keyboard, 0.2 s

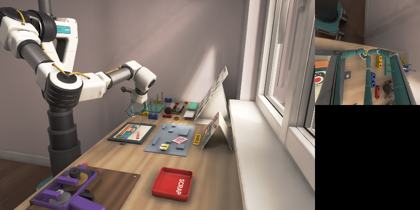R -137 353 1118, -29 73 62, 63 -34 70, 16, tips 0 -18 199, 8 4 197, -11 11 199. Base. Camera 395, 0 27 96, 100 1 0

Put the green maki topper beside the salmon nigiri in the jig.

> d1 r5 s22 e14 x15
